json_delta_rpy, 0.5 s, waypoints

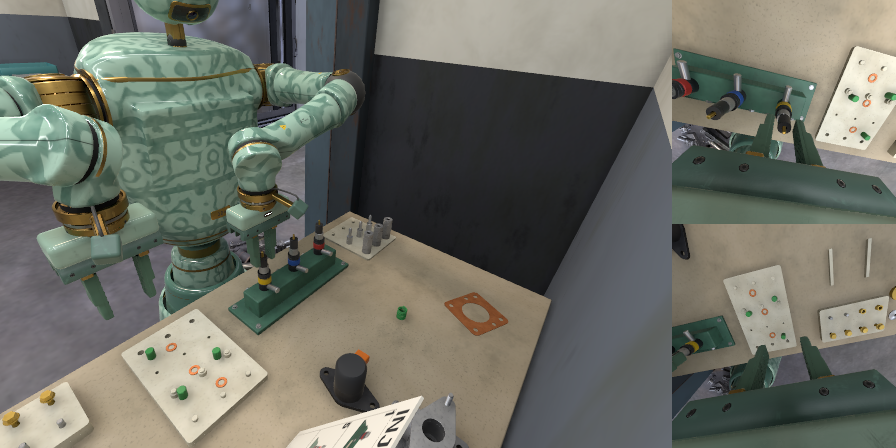R 429 -320 207, 0 0 -100, 1 -100 0, 45. L 418 -79 139, 0 0 -100, 0 -100 0, 27. Base. Camera 843 -406 543, -52 68 -52, 77 63 6

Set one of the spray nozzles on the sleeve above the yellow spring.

{"right": {"position": {"x": -0.1, "y": 0.1, "z": 0.1}, "rotation": {"roll": -0.1, "pitch": 0.1, "yaw": 0.0}}, "left": {"position": {"x": -0.3, "y": 29.7, "z": 55.3}}, "base": {"forward": 0.1, "left": 0.1, "turn_left": 0.0}}
